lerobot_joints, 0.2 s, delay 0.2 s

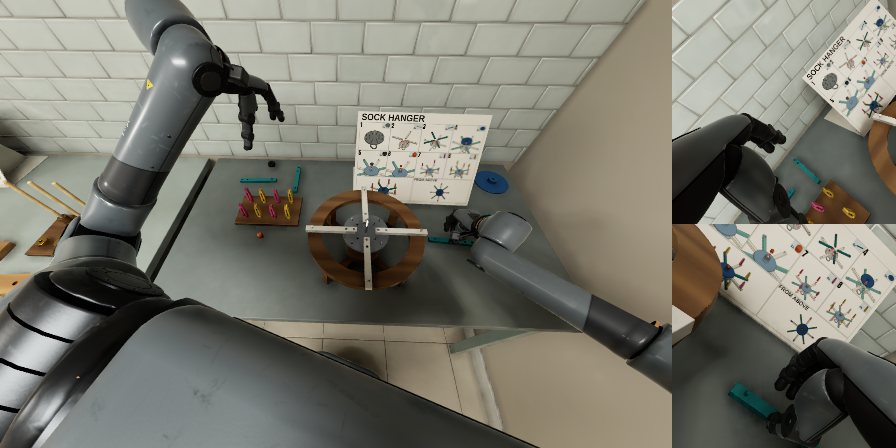R joints 39 58 -66 102 27 -43 58, 607 -178 849, 5 1 -100, 97 24 5, 26, tips 17 26 124, 25 68 125, 6 68 125, -13 40 66. L joints 16 58 12 132 58 -101 32, 499 339 1159, 1 0 -100, -100 1 -1, 96, tips 17 13 122, 29 -106 123, 6 -107 125, -13 -40 67. Torso joints 700. Base. Camera 118 25 1445, 55 20 -81, 35 -94 0
{"right_j1.pos": 38.7, "right_j2.pos": 58.3, "right_j3.pos": -66.3, "right_j4.pos": 102.0, "right_j5.pos": 26.9, "right_j6.pos": -43.3, "right_j7.pos": 58.2, "right_grip.pos": 27, "right_thumb_x.pos": 16.7, "right_thumb_y.pos": 25.8, "right_thumb_z.pos": 123.6, "right_index_x.pos": 25.4, "right_index_y.pos": 68.2, "right_index_z.pos": 124.9, "right_middle_x.pos": 5.6, "right_middle_y.pos": 67.8, "right_middle_z.pos": 124.6, "right_ring_x.pos": -13.1, "right_ring_y.pos": 39.9, "right_ring_z.pos": 66.4, "left_j1.pos": 15.8, "left_j2.pos": 57.8, "left_j3.pos": 12.3, "left_j4.pos": 131.8, "left_j5.pos": 57.6, "left_j6.pos": -101.3, "left_j7.pos": 32.3, "left_grip.pos": 100, "left_thumb_x.pos": 16.8, "left_thumb_y.pos": 13.0, "left_thumb_z.pos": 121.8, "left_index_x.pos": 29.1, "left_index_y.pos": -106.0, "left_index_z.pos": 123.5, "left_middle_x.pos": 5.6, "left_middle_y.pos": -106.9, "left_middle_z.pos": 124.6, "left_ring_x.pos": -13.1, "left_ring_y.pos": -40.0, "left_ring_z.pos": 66.9, "t1.pos": 700.2, "forward.pos": 0.0, "left.pos": 0.0, "turn_left.pos": 0.0}

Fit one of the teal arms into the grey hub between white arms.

{"right_j1.pos": 37.0, "right_j2.pos": 55.1, "right_j3.pos": -66.6, "right_j4.pos": 97.9, "right_j5.pos": 23.8, "right_j6.pos": -41.8, "right_j7.pos": 59.1, "right_grip.pos": 26, "right_thumb_x.pos": 16.8, "right_thumb_y.pos": 25.6, "right_thumb_z.pos": 123.6, "right_index_x.pos": 25.1, "right_index_y.pos": 67.5, "right_index_z.pos": 124.9, "right_middle_x.pos": 5.6, "right_middle_y.pos": 66.9, "right_middle_z.pos": 124.5, "right_ring_x.pos": -13.2, "right_ring_y.pos": 40.3, "right_ring_z.pos": 66.2, "left_j1.pos": 15.8, "left_j2.pos": 57.8, "left_j3.pos": 12.4, "left_j4.pos": 131.8, "left_j5.pos": 57.6, "left_j6.pos": -101.3, "left_j7.pos": 32.3, "left_grip.pos": 100, "left_thumb_x.pos": 16.8, "left_thumb_y.pos": 12.6, "left_thumb_z.pos": 122.0, "left_index_x.pos": 29.1, "left_index_y.pos": -105.9, "left_index_z.pos": 123.5, "left_middle_x.pos": 5.6, "left_middle_y.pos": -106.9, "left_middle_z.pos": 124.6, "left_ring_x.pos": -13.0, "left_ring_y.pos": -40.1, "left_ring_z.pos": 67.3, "t1.pos": 700.2, "forward.pos": 0.0, "left.pos": 0.0, "turn_left.pos": 0.0}
